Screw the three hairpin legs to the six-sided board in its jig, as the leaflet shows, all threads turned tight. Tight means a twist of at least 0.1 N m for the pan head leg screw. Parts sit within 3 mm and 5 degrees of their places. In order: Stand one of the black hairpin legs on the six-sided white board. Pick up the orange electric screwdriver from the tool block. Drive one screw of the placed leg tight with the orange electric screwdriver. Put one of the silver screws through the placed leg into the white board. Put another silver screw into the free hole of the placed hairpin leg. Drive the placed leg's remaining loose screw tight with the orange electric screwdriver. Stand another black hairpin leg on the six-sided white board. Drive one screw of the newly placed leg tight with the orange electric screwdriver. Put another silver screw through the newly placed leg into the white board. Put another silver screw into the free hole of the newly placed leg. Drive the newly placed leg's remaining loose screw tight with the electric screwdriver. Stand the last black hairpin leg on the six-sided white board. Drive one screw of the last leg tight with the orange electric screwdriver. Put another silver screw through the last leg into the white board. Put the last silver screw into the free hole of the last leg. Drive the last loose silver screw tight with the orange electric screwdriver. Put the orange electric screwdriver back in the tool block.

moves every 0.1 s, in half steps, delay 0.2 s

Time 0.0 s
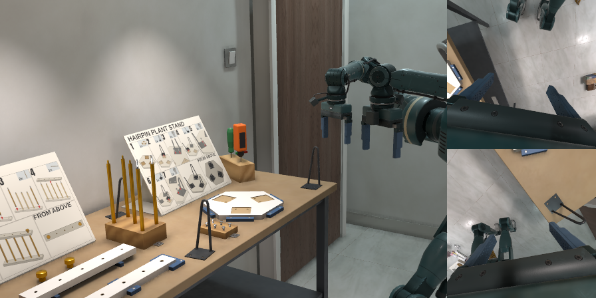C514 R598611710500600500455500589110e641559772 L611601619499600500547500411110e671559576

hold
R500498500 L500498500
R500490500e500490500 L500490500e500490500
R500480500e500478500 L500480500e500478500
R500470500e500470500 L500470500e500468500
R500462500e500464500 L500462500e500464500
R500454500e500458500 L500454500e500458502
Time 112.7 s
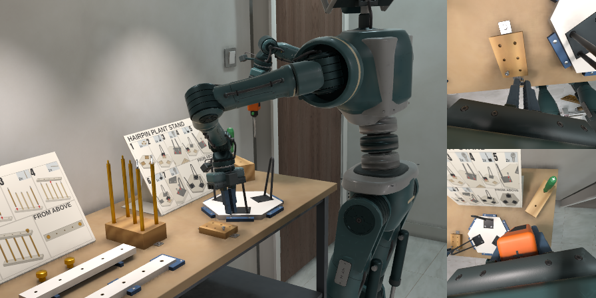C514 R529582756472595511536500593042e613556760 L504646639511598484583500556009e489555585

L595480571498436498500
L596504579500434498500
L581518591500434500500
L563520605500434500500
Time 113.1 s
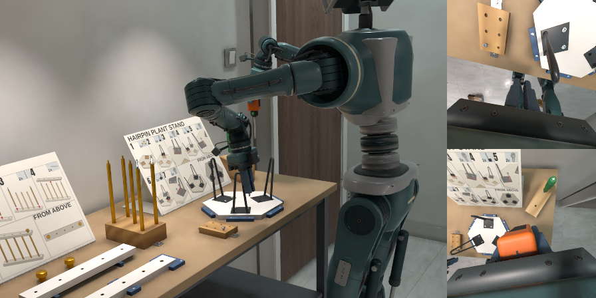C514 R529582756472595511536500593042e613556760 L521637652517598489552500585009e489552591

L536520617500434500500e522532586
L509520622502434500500e526524580
L484522623502434500500
L470524618500436500500
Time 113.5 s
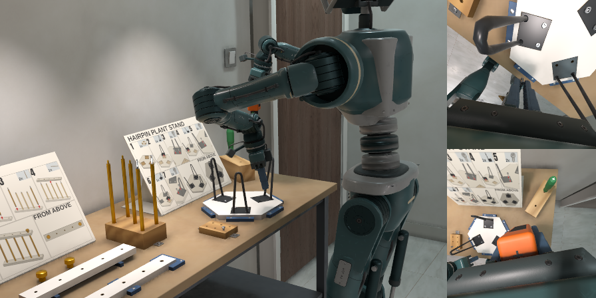C514 R529582756472595511536500593042e613556760 L532641676520598498505501600009e492561610

L467532611500448502500
L471542592502466502500
L481546557502482502500
L488542522502492502500
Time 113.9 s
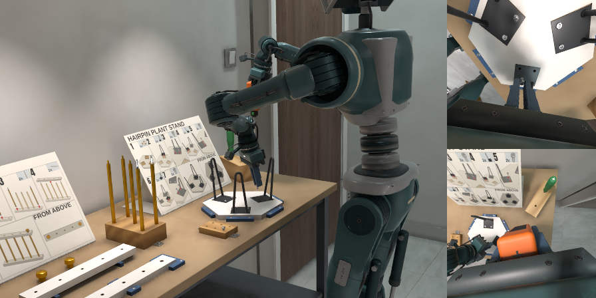C514 R529582756472595511536500593042e613556760 L527648700520598506464501593009e500566626

L493526505
L496508500
hold
hold
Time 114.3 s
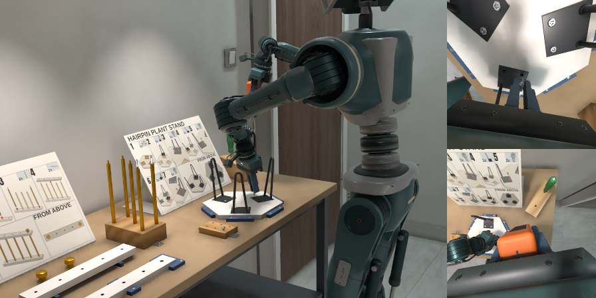C514 R529582756472595511536500593042e613556760 L525655706519598509459500591009e506571632

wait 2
L500506498
L500512496
L502512498
L500510500
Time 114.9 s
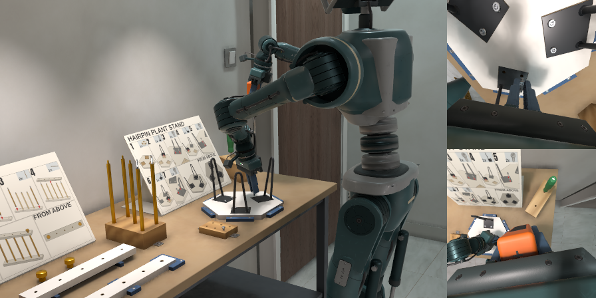C514 R529582756472595511536500593042e613556760 L525656705519598509459500591009e506572632

L500510500
L500512500
L500510500
L500508500
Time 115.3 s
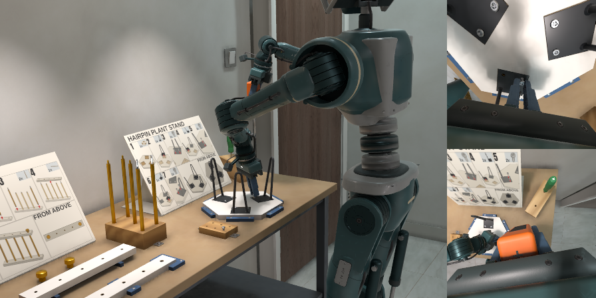C514 R529582756472595511536500593042e613556760 L525658705519598508459500591009e507573632

hold
hold
hold
L500500500500500500512
hold
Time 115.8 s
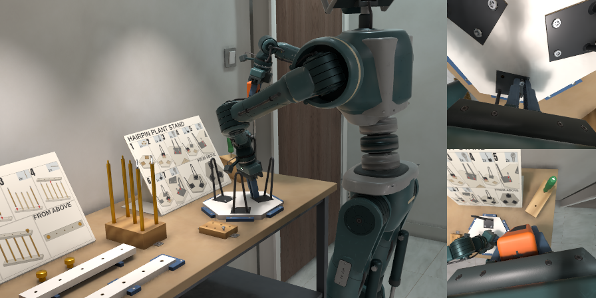C514 R529582756472595511536500593042e613556760 L525659705519598509459500591009e508574633

hold
hold
hold
hold
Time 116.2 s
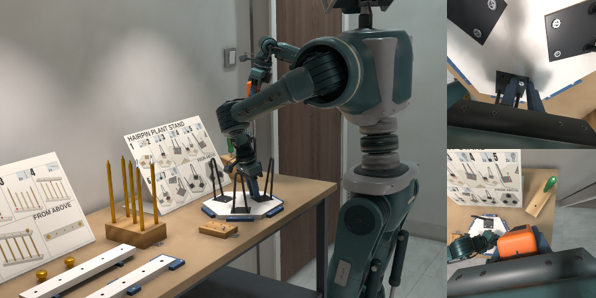C514 R529582756472595511536500593042e613556760 L525659705519598509459500591021e508574633

L500480498
L501460492500502500500
L506448467500506500500
L514444436500514500500
L517450409500524500500
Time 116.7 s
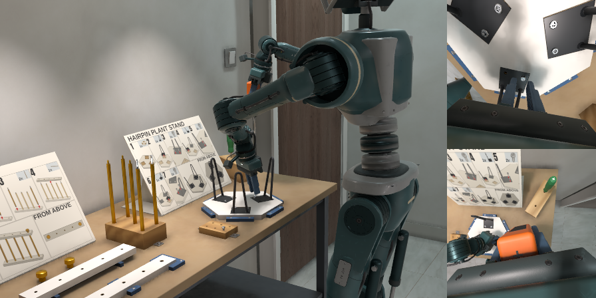C514 R529582756472595511536500593042e613556760 L526654704519598509460500592021e505572631

L520458395500534500500
L519466387498538498500
L513470386498538498500
L498476385500540500500e474466417
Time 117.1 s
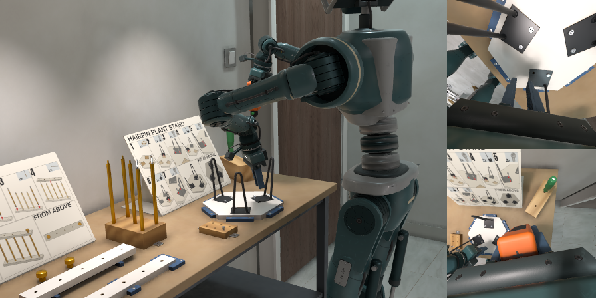C514 R529582756472595511536500593042e613556760 L529643684520598505479499598021e495564617

L480478386500540500500
L459484392498540498500
L442488400498540498500
L425494414500538500500
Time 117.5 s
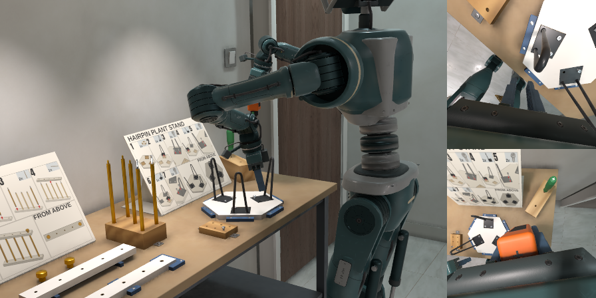C514 R529582756472595511536500593042e613556760 L527638660520598499507499600021e490557598

L414502422500538500500
L409516428498538500500e507484443
L414532438498534500500e506490465
L432552452500526500500
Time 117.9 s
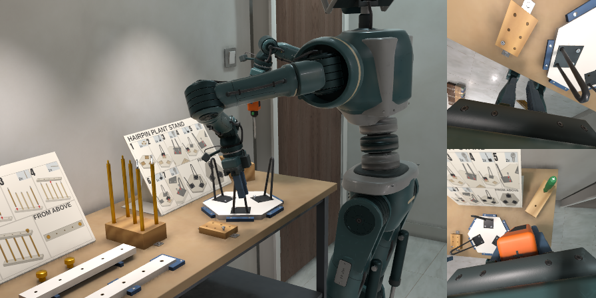C514 R529582756472595511536500593042e613556760 L511638641519598493536499593021e490552579

L454566467500518500500
L480560482
L493542495
L498522500
